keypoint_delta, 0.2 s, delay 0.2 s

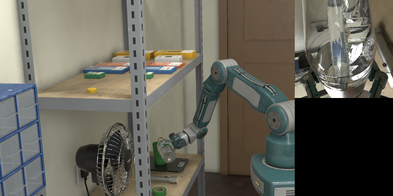R 39 731 2067, -86 35 -38, 33 94 14, 57. Camera 862, -1 23 97, 100 4 0

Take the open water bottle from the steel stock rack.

R500497501502505500499495496
